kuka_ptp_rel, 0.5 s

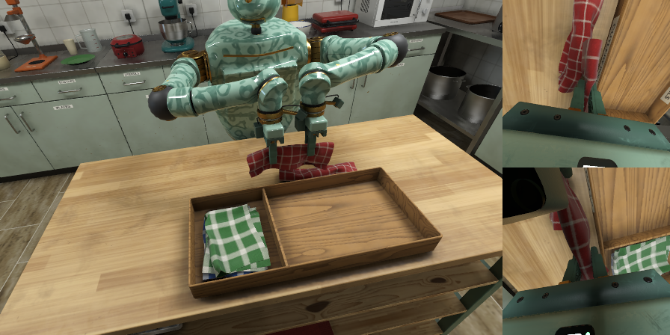R joints 104 20 -82 97 128 -120 29, 510 -47 130, 8 1 -100, 100 -2 8, 19. L joints 118 24 -99 101 130 -101 15, 507 71 130, 7 0 -100, 100 -2 7, 9. Torso joints 227. Base. Camera 1117 -198 606, -77 11 -63, 19 98 -6

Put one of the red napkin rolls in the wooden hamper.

R: PTP_REL {A1 -0.02, A2 0.12, A3 0.03, A4 0.12, A5 -0.01, A6 0.02, A7 -0.01}
R: GRIP(15.8)
L: PTP_REL {A1 0.03, A2 -0.11, A3 -0.01, A4 -0.04, A5 0.03, A6 -0.02, A7 0.07}
L: GRIP(7.2)
SET_base({forward 1.1, left 6.1, turn_left 0.00})
